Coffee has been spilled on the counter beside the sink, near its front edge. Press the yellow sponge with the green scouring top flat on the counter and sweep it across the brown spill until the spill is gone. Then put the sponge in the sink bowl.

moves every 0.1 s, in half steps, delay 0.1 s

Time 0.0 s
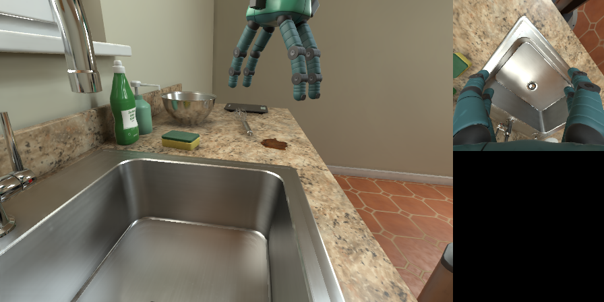C523 R514509341500600500562500421126t518426647i518574647m482574647r482426647e578417315

hold
R494502508
R482506522
R463514542499508502500
R447520561498518504500
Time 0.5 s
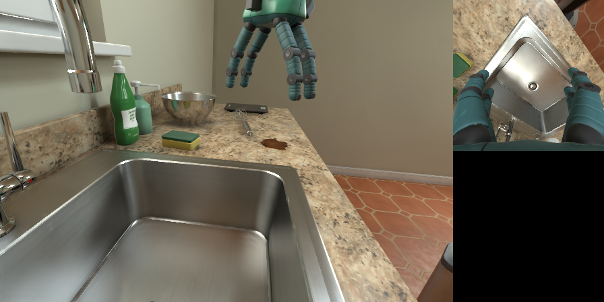C523 R512509344500600500561500421126t518426647i518574647m482574647r482426647e577418316

R440524570500528504500
R441524573499534506500
R443524568500538509500
R447524565500538509500
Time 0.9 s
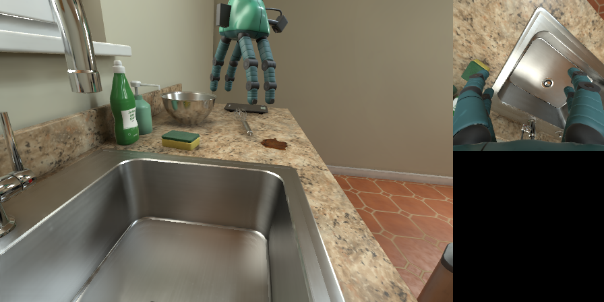C523 R501514357497600499545501411126t518426647i518574647m482574647r482426647e567425324

R450526560500538509500
R452526556499538506500
R452528554498538508500
R453528553498538508500
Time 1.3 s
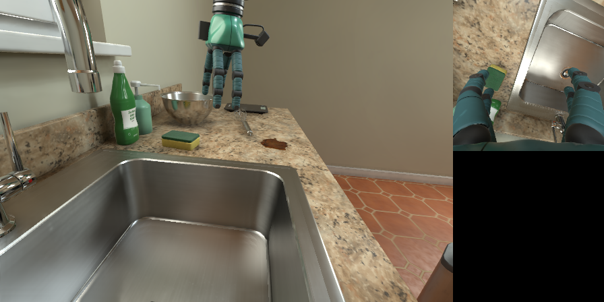C523 R491519368492600500521502402126t518426647i518574647m482574647r482426647e560433331

R454532555500538509500
R452534554501538507500
R451538558501538507500
R449542562498538508500
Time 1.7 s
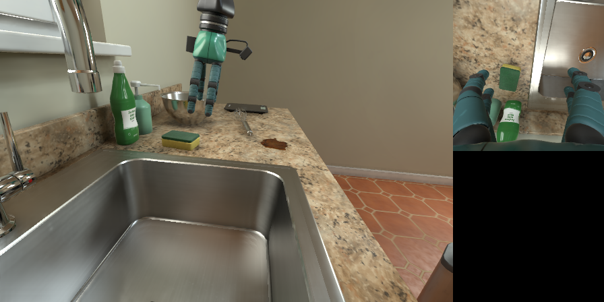C523 R482525379487599502495502400126t518426647i518574647m482574647r482426647e553443338

R449550562498536508500
R447556561499530506500
R454552551500522504500
R468540537
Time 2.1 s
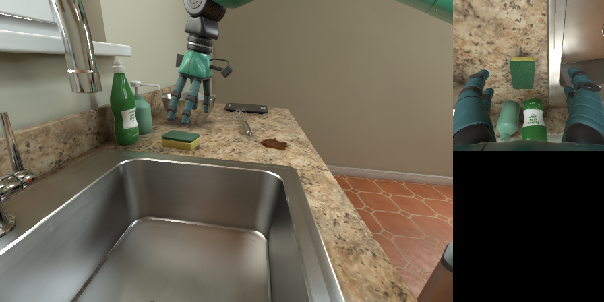C523 R472535391484599504473500404126t518426647i518574647m482574647r482426647e545460346

R482522522
hold
hold
hold
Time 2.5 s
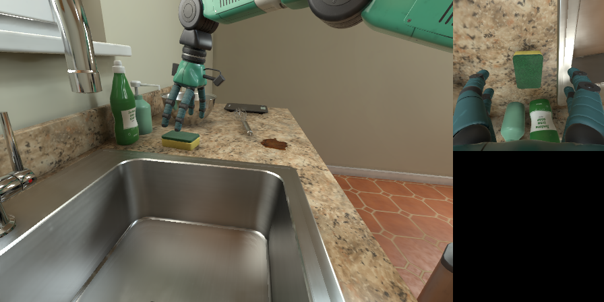C523 R468539395484599505470500405126t518426647i518574647m482574647r482426647e541472350

R500500500
R499504502t500507500i500493500m500493500r500507500
R496518503t500512500i500488500m500488500r500512500
R495534502t500511500i500489500m500489500r500511500
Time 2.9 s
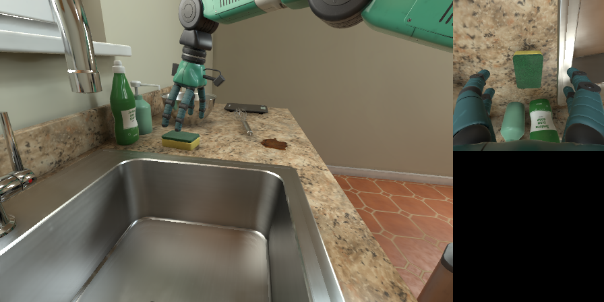C523 R468539395483598505470500404124t518430647i518570647m482570647r482430647e541472350

R490554502t500509499i500490499m500490499r500510499
R487564503501500503500t500506500i500489500m500489500r500511500
R489558504t500505500i500489500m500489500r500511500
R492542503t500505500i500488500m500488500r500512500
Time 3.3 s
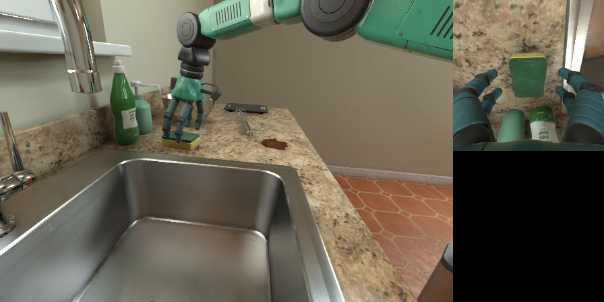C523 R466549395483598505470500404098t518442647i518556647m482556647r482444647e540478350

R497522501t500507500i500489500m500489500r500511500
Rt500508500i500489500m500489500r500511500
R500500500t500508500i500488500m500488500r500512500
Rt500509500i500488500m500488500r500512500
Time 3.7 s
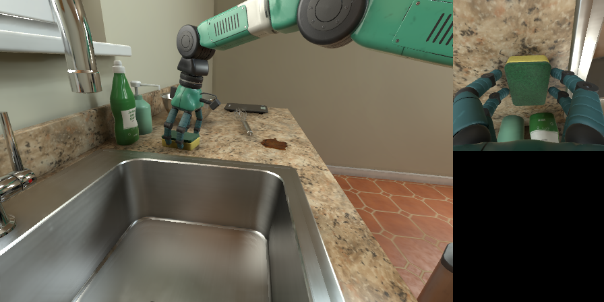C523 R466554396482598505470500404077t518450647i518543647m482543647r482457647e539480351

Rt500509500i500495500m500495500r500505500
Rt500509500i500495500m500495500r500505500
Rt500511500i500496500m500496500r500505500
Rt500503500i500493499m500493499r500507499
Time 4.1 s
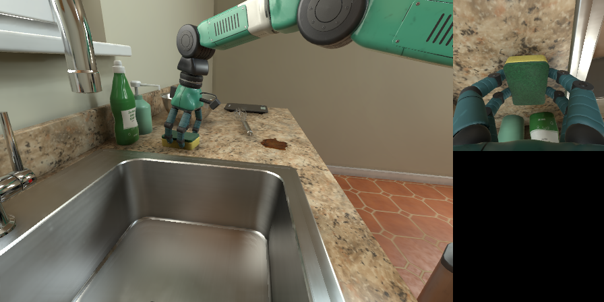C523 R466553396482598505470500404060t518460647i518536647m482536647r482463647e539481351

Rt500507499i500485497m500485497r500515497
Rt500511498i500478495m500478495r500521495
Rr500520495
Rt500512498i500482496m500482496r500519496
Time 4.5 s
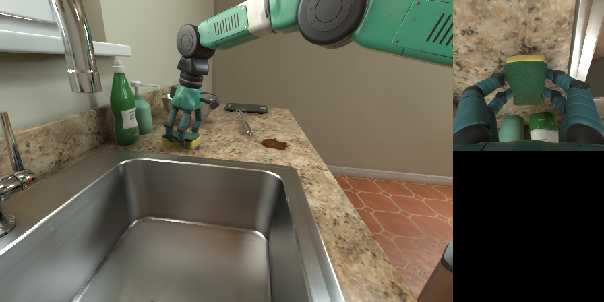C523 R466553396482598505470500404045t518466646i518527645m482527645r482471646e539481351

Rt500509499i500488498m500488498r500513498
R503496499t500506499i500492499m500492499r500509499
R513482500t500504500i500495500m500495500r500506500
R529466497t500503500i500496500m500496500r500505500
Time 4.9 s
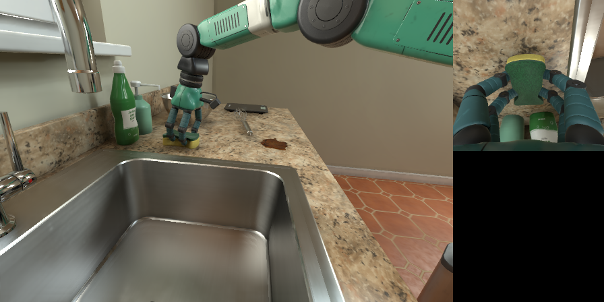C523 R466553396482598505470500404038t518469646i518523646m482523646r482475646e539480351

R555454494t500502499i500496499m500496499r500505499
R580454489t500502499i500496499m500496499r500505499
R603468487t500502500i500496499m500496499r500505499
R619486486i500496499m500496499r500505499
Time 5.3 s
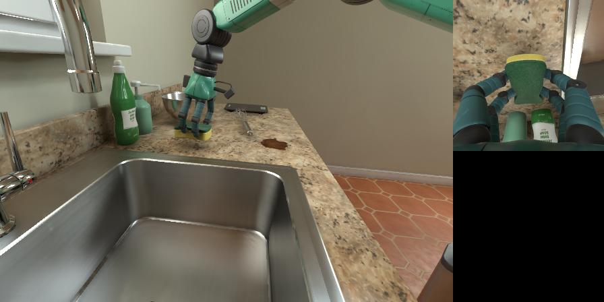C523 R477545394482598506470500404043t518467646i518526647m482526647r482472647e546463349

R626498485t500503500i500496499m500496499r500505499
R629500484r500505499
R627500483t500503499m500496499
R627502483r500505499
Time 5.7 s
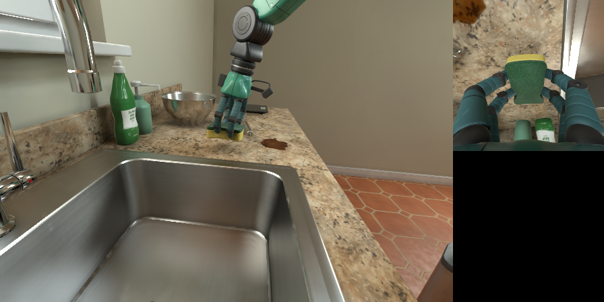C523 R501544391482598506470500404046t518466647i518528647m482528647r482471647e560443347

R623510483i500495499
R617520485
R598536489
R572546491
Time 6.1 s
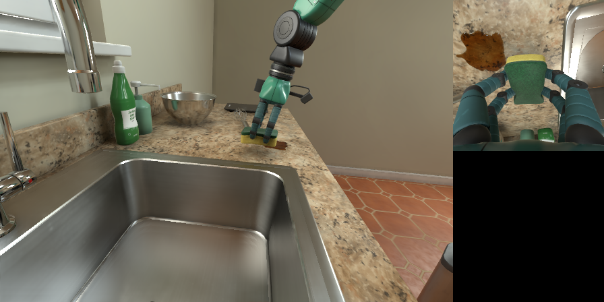C523 R524546388482598506470500404047t518465647i518528647m482528647r482470647e572432345

R543546495i500495499
R524536496
R512522499
Rt500503500
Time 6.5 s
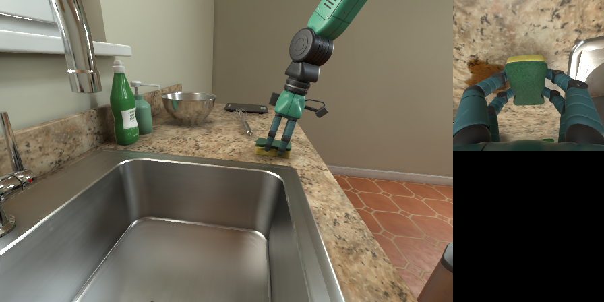C523 R533554387482598506470500404047t518465647i518528647m482529647r482470647e575433348

hold
R501504498
hold
R501504507
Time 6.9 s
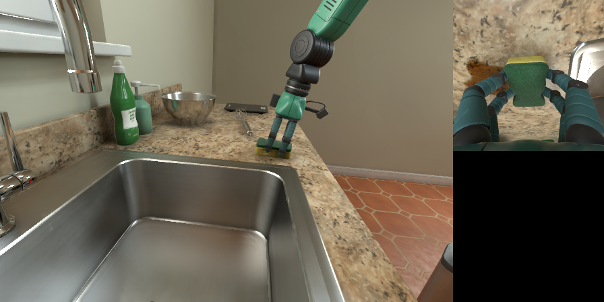C523 R533554387482598506470500404048t518465647i518528647m482529647r482470647e575433349

R504504527
R505504552
R507502575
R507504589
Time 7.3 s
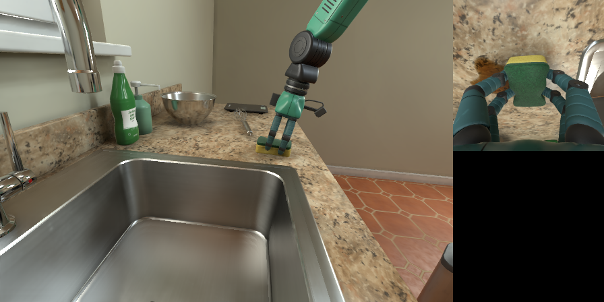C523 R534554393482598505471500404048t518465647i518529647m482529647r482470647e575434351

R510504592
R510504595
R510502595
R512504591
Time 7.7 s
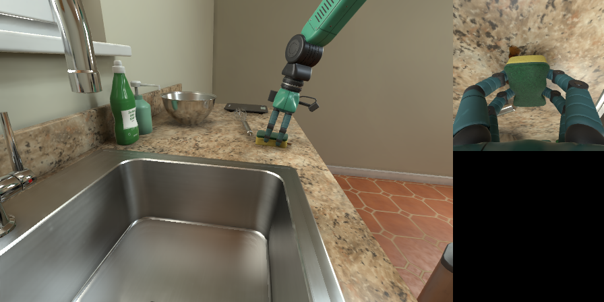C523 R536554410482598505471499404048t518465647i518529647m482529647r482470647e577440360

R517504582
R522504558
R532504525
R530504488
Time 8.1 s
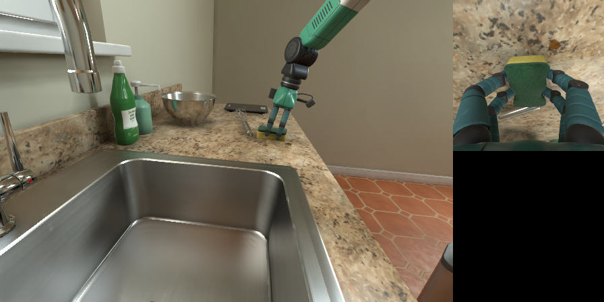C523 R539554424482598505471499404048t518465647i518529647m482529647r482470647e579447367

R518502451
R503504423
R492504409
R490504405
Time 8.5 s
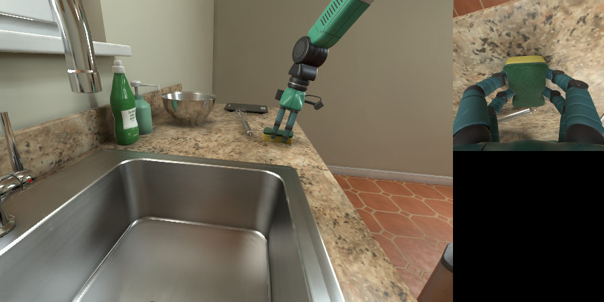C523 R542554414482598506470500404047t518465647i518528647m482529647r482469647e581442364

R490504405
R490504405
R489504407
R490504414498498499500
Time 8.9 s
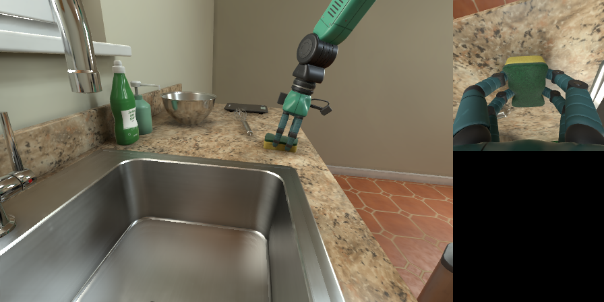C523 R540554397482598506470501405047t518465647i518528647m482529647r482469647e579435355

R491504428
R494504450
R497504471
hold
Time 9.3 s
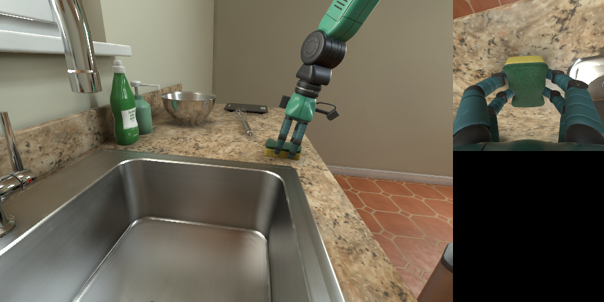C523 R539554385482598506471501404047t518465647i518528647m482529647r482469647e577431348

hold
hold
R493484492
R485462486
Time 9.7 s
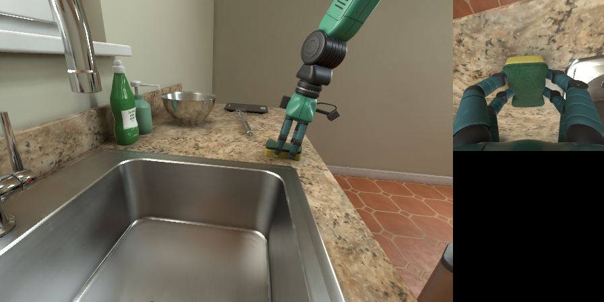C523 R539554385482598506471500404047t518465647i518528647m482529647r482469647e577431348

R468438470
R453428456
R433440437
R418462423500498500500
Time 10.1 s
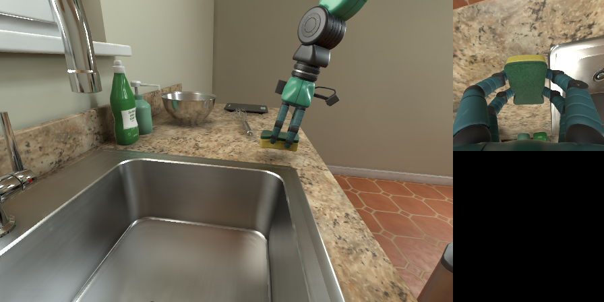C523 R532543378482598505471500404047t518465647i518528647m482529647r482469647e578426340

R409484414
R409492414500498500500
R409496414500498500500
R411496415
